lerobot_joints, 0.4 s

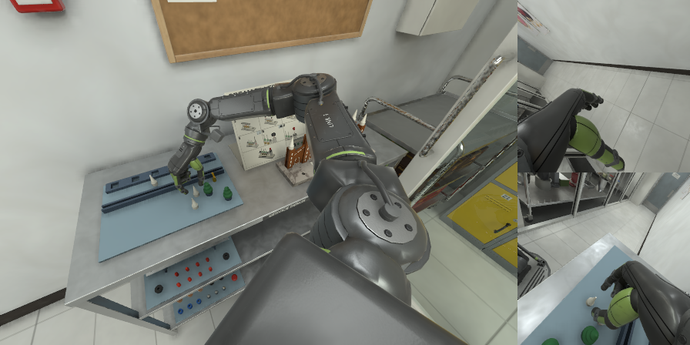R joints 97 57 -110 87 132 -61 -60, 467 -245 107, -16 3 -99, 22 98 -1, 20, tips 15 22 124, 15 72 126, 6 43 74, -10 40 66, -22 39 59. L joints -23 62 70 134 67 -113 37, 270 483 255, 0 1 -100, -85 -53 -1, 96, tips 15 12 123, 21 -106 124, 4 -106 125, -13 -107 122, -28 -104 102. Torso joints 443. Base. Head -52 46. Camera 70 -63 565, 43 -55 -72, -79 -61 0
{"right_j1.pos": 96.8, "right_j2.pos": 56.8, "right_j3.pos": -110.1, "right_j4.pos": 86.5, "right_j5.pos": 132.1, "right_j6.pos": -61.3, "right_j7.pos": -59.8, "right_grip.pos": 21, "right_thumb_x.pos": 14.9, "right_thumb_y.pos": 22.0, "right_thumb_z.pos": 124.5, "right_index_x.pos": 14.9, "right_index_y.pos": 71.7, "right_index_z.pos": 126.0, "right_middle_x.pos": 6.4, "right_middle_y.pos": 43.3, "right_middle_z.pos": 73.8, "right_ring_x.pos": -9.8, "right_ring_y.pos": 40.3, "right_ring_z.pos": 65.9, "right_little_x.pos": -21.5, "right_little_y.pos": 39.0, "right_little_z.pos": 59.4, "left_j1.pos": -22.7, "left_j2.pos": 61.5, "left_j3.pos": 69.9, "left_j4.pos": 134.5, "left_j5.pos": 66.6, "left_j6.pos": -113.4, "left_j7.pos": 37.3, "left_grip.pos": 100, "left_thumb_x.pos": 15.0, "left_thumb_y.pos": 12.0, "left_thumb_z.pos": 123.1, "left_index_x.pos": 21.1, "left_index_y.pos": -105.7, "left_index_z.pos": 124.2, "left_middle_x.pos": 4.0, "left_middle_y.pos": -106.2, "left_middle_z.pos": 125.3, "left_ring_x.pos": -12.6, "left_ring_y.pos": -106.9, "left_ring_z.pos": 121.5, "left_little_x.pos": -28.1, "left_little_y.pos": -104.4, "left_little_z.pos": 102.2, "t1.pos": 442.9, "forward.pos": 0.0, "left.pos": 0.0, "turn_left.pos": 0.0, "pan.pos": -52.3, "tilt.pos": 45.7}

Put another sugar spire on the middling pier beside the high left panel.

{"right_j1.pos": 93.2, "right_j2.pos": 53.8, "right_j3.pos": -110.4, "right_j4.pos": 84.4, "right_j5.pos": 132.4, "right_j6.pos": -58.2, "right_j7.pos": -61.9, "right_grip.pos": 21, "right_thumb_x.pos": 15.0, "right_thumb_y.pos": 21.5, "right_thumb_z.pos": 124.5, "right_index_x.pos": 14.8, "right_index_y.pos": 71.2, "right_index_z.pos": 125.9, "right_middle_x.pos": 6.2, "right_middle_y.pos": 43.5, "right_middle_z.pos": 73.8, "right_ring_x.pos": -9.9, "right_ring_y.pos": 40.3, "right_ring_z.pos": 66.0, "right_little_x.pos": -21.5, "right_little_y.pos": 39.1, "right_little_z.pos": 59.4, "left_j1.pos": -22.7, "left_j2.pos": 61.4, "left_j3.pos": 69.8, "left_j4.pos": 134.5, "left_j5.pos": 66.5, "left_j6.pos": -113.3, "left_j7.pos": 37.3, "left_grip.pos": 100, "left_thumb_x.pos": 15.0, "left_thumb_y.pos": 11.9, "left_thumb_z.pos": 123.1, "left_index_x.pos": 21.1, "left_index_y.pos": -105.6, "left_index_z.pos": 124.2, "left_middle_x.pos": 4.0, "left_middle_y.pos": -106.2, "left_middle_z.pos": 125.3, "left_ring_x.pos": -12.6, "left_ring_y.pos": -106.9, "left_ring_z.pos": 121.5, "left_little_x.pos": -28.2, "left_little_y.pos": -104.4, "left_little_z.pos": 102.2, "t1.pos": 443.8, "forward.pos": 0.2, "left.pos": -0.1, "turn_left.pos": 0.0, "pan.pos": -52.3, "tilt.pos": 45.7}
